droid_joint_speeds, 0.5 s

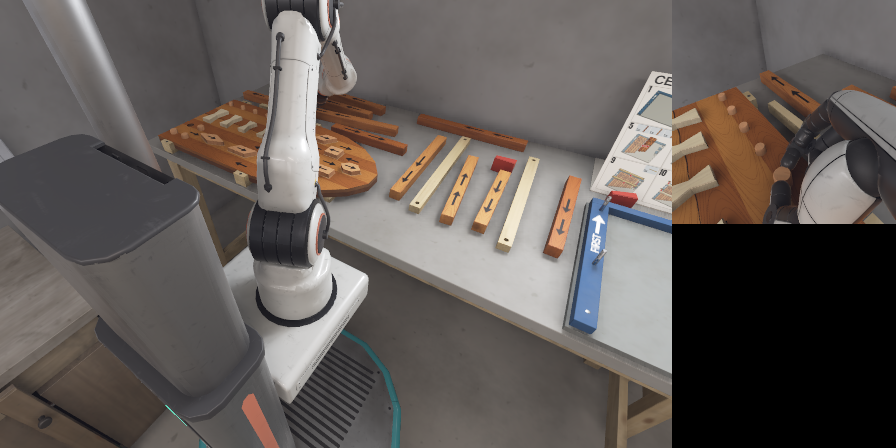R joints -24 25 103 59 51 -69, 538 438 903, -41 49 -77, 77 64 0, 6, tips 24 46 154, 26 83 156, 9 64 89, -14 60 80, -31 60 72. Torso joints 421. Base. Camera -234 -299 1409, 60 41 -69, 55 -83 -1

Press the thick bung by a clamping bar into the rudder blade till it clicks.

[0.00, 0.00, 0.00, 0.00, 0.00, 0.00, 0.94, -0.001, -0.014, 0.004, -0.002, 0.013, 0.004, 0.000, 0.000, 0.000, 0.000, -0.002, 0.001, 0.000, 0.000, 0.000, 0.000, 0.000, 0.000, 0.000]
